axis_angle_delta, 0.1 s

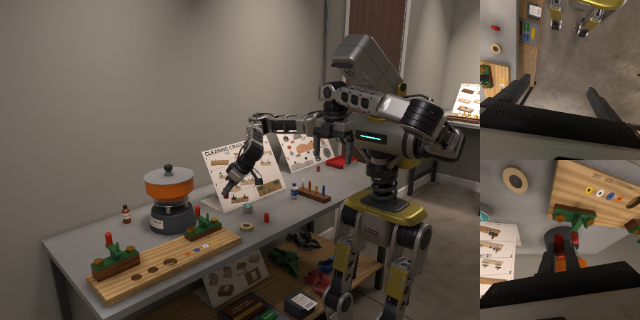R 419 -417 198, 25 -50 -83, 89 46 -1, 17. L 277 -37 391, 0 0 -100, 0 100 0, 110. Base. Camera 1275 656 773, -62 -72 -31, -75 66 -3

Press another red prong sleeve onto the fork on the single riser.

right position: 1.0 -0.1 0.1; rotation: 0.00 0.00 1.00 2.3; gripper: 0.0
left position: -0.1 0.0 0.0; rotation: 0.02 -1.00 -0.04 0.1
base: -0.1 0.0 0.0
